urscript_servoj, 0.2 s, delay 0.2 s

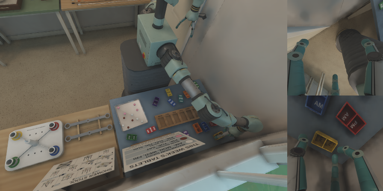R joints 68 82 -80 63 -115 93 126, 363 -697 49, 0 0 -100, 99 10 0, 61, tips 0 -85 146, 13 7 146, -13 7 146. L joints 109 34 -79 124 -107 122 -38, 354 119 295, 0 0 -100, 0 -100 0, 142, tips 0 82 147, 71 -41 147, -71 -41 147. Torso joints 325. Base. Camera -325 -693 959, 20 43 -88, 95 -30 7
servoj([1.1881, 1.4372, -1.4008, 1.0979, -2.0027, 1.6261, 2.2032]) # right
rq_move(146) # right
set_thumb([0.000, -0.085, 0.146]) # right
set_index([0.013, 0.007, 0.146]) # right
set_middle([-0.013, 0.007, 0.146]) # right
servoj([1.9030, 0.5901, -1.3764, 2.1664, -1.8593, 2.1272, -0.6661]) # left
rq_move(0) # left
set_thumb([0.000, 0.082, 0.147]) # left
set_index([0.071, -0.041, 0.147]) # left
set_middle([-0.071, -0.041, 0.147]) # left
set_torso([0.325])
set_base([0.000, 0.000, 0.0000])

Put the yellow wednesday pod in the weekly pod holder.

servoj([1.1702, 1.4321, -1.4026, 1.0915, -1.9865, 1.5998, 2.2115]) # right
rq_move(148) # right
servoj([1.9032, 0.5894, -1.3768, 2.1655, -1.8595, 2.1273, -0.6662]) # left
